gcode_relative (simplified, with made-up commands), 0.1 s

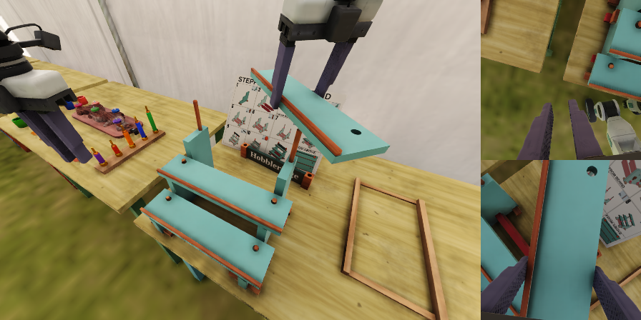R 515 -98 374, 19 6 -98, 31 -95 0, 90. L 413 369 283, 0 1 -100, -4 -100 -1, 23. Base. Head 3 43. Camera 153 4 532, 72 4 -69, 5 -100 0

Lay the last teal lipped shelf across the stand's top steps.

T1 G91 G1 X0.0 Y12.2 Z2.0 A-0.1 B0.1 C4.1 S79.6
